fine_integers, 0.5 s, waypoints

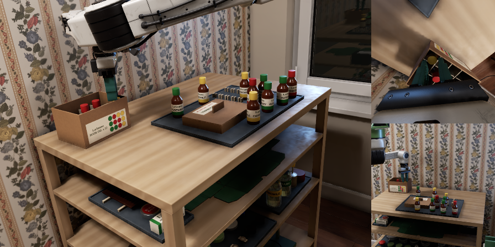R 901 64 113, 0 0 -100, -76 65 0, 28. Base. Camera 50 644 412, 64 -67 -38, -74 -66 -8
90108,6447,11340,13087,-28560,43,2767,0,0,0

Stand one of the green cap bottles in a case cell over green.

84935,-1051,16389,13096,-28551,16,4167,6,6,2
